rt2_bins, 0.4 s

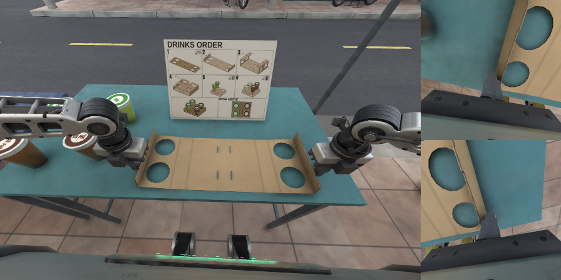R 326 -319 50, 0 -7 -100, 0 -100 7, 0. L 323 247 51, 0 7 -100, 0 -100 -7, 0. Base. Head 2 52. Camera 115 3 462, 61 3 -79, 4 -100 0

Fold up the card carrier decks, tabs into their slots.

0 128 104 122 139 128 128 144 129 153 121 116 129 128 148 128 128 128 128 128
